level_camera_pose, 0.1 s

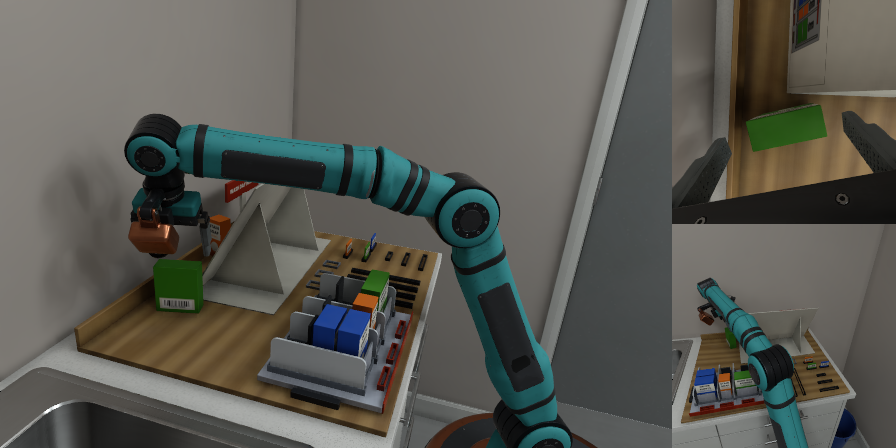R -285 404 874, 1 95 30, 100 0 -1, 108. Base. Camera 554, 2 36 93, 100 -6 0
R429601468501595530600500499108 B500500500

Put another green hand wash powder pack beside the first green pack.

R429602468501595530600500499108
